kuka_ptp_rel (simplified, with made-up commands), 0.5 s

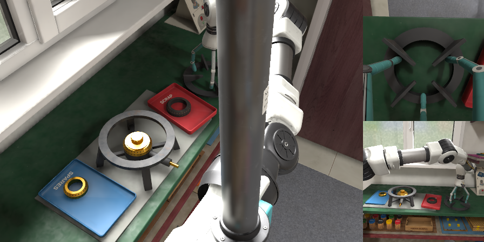R joints -44 111 5 50 -46 65 76, 476 -744 29, -1 0 -100, 43 90 0, 123, tips 0 -68 199, 59 34 199, -59 34 199. Torso joints 244. Base. Camera -47 271 966, 37 -58 -73, -83 -56 2

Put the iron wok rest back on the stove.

PTP_REL {A1 -2.18, A2 0.11, A3 0.49, A4 -0.34, A5 1.36, A6 -1.10, A7 -0.39}
GRIP(123.6)
